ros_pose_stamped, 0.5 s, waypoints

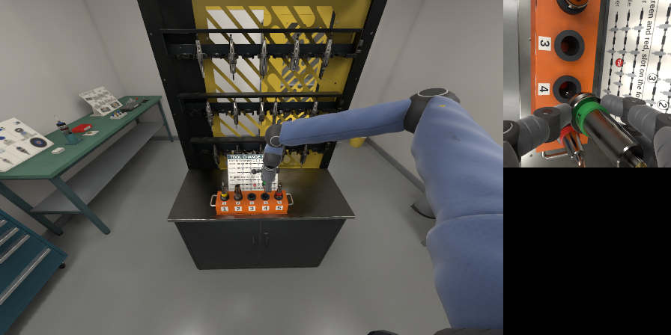R 798 -181 208, 37 -2 -93, 92 -8 37, 29, tips 0 -27 176, 15 24 177, -15 26 177. Base. Camera 144 -17 845, 78 -10 -62, -13 -99 0
pose: {position: {x: 0.7977, y: -0.1813, z: 0.2081}, orientation: {x: 0.724, y: 0.663, z: 0.132, w: 0.137}}
gripper: {position: 0.0291}
thumb: {thumb_x: 0.0000, thumb_y: -0.0265, thumb_z: 0.1760}
index: {index_x: 0.0152, index_y: 0.0238, index_z: 0.1774}
middle: {middle_x: -0.0152, middle_y: 0.0263, middle_z: 0.1771}
base: {forward: 0.0000, left: 0.0000, turn_left: 0.000}

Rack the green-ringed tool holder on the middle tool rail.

pose: {position: {x: 0.8624, y: -0.2210, z: 0.2923}, orientation: {x: 0.673, y: 0.685, z: 0.245, w: -0.130}}
gripper: {position: 0.0140}
thumb: {thumb_x: 0.0000, thumb_y: -0.0029, thumb_z: 0.1663}
index: {index_x: 0.0152, index_y: 0.0071, index_z: 0.1716}
middle: {middle_x: -0.0152, middle_y: 0.0092, middle_z: 0.1714}
base: {forward: 0.0001, left: 0.0000, turn_left: 0.000}
